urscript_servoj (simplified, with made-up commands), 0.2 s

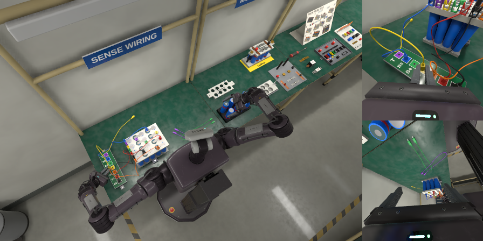R joints 32 146 -62 122 -19 68 46, 268 -418 286, 23 63 -74, -94 34 0, 110. L joints 51 104 -97 94 -10 54 -138, 349 450 71, 42 -71 -56, -86 -51 0, 11. Torso joints 672. Base. Camera -123 278 1560, 33 -27 -91, -51 -85 7
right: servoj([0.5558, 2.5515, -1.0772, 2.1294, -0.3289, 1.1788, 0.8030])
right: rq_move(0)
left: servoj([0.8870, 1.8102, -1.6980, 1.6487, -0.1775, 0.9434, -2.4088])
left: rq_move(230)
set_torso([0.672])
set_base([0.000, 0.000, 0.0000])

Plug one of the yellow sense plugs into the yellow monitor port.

left: servoj([0.8871, 1.7870, -1.7218, 1.6551, -0.1447, 0.9150, -2.3986])
left: rq_move(255)
set_base([0.000, 0.000, 0.0002])
